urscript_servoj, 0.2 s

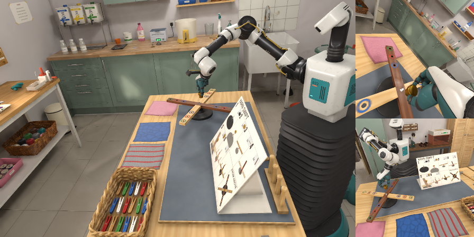R joints -19 133 89 -83 81 -63, 410 -507 168, -1 -1 -100, -29 -96 1, 15, tips 16 27 124, 16 68 126, 6 45 62, -10 43 56, -22 42 51. Torso joints 277. Base. Camera 1118 563 770, -38 -77 -51, -86 50 -10
servoj([-0.3276, 2.3280, 1.5554, -1.4433, 1.4181, -1.1072])
rq_move(216)
set_thumb([0.016, 0.027, 0.124])
set_index([0.016, 0.068, 0.126])
set_middle([0.006, 0.045, 0.062])
set_ring([-0.010, 0.043, 0.056])
set_little([-0.022, 0.042, 0.051])
set_torso([0.277])
set_base([0.000, 0.000, 0.0000])

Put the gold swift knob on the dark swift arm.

servoj([-0.2675, 2.2653, 1.6156, -1.5531, 1.3663, -1.2148])
rq_move(255)
set_thumb([0.017, 0.047, 0.118])
set_index([0.018, 0.047, 0.119])
set_middle([0.006, 0.045, 0.063])
set_ring([-0.011, 0.042, 0.056])
set_little([-0.021, 0.041, 0.052])
set_base([0.000, 0.000, -0.0001])
